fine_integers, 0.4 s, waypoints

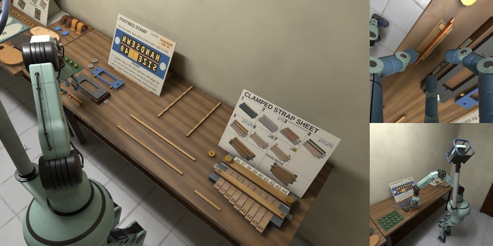R 301 500 921, 1 0 -100, 99 17 1, 42, tips 0 -29 147, 25 15 146, -25 15 146. Base. Camera -120 -605 1954, 47 39 -79, 64 -77 0
30051,50020,92072,20178,23976,87,4209,0,-2922,14652,2484,1480,14626,-2500,1470,14646,0,0,0

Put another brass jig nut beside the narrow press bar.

29203,59399,89535,16863,26460,142,4219,0,-2978,14618,2473,1480,14631,-2527,1482,14614,-2,5,0
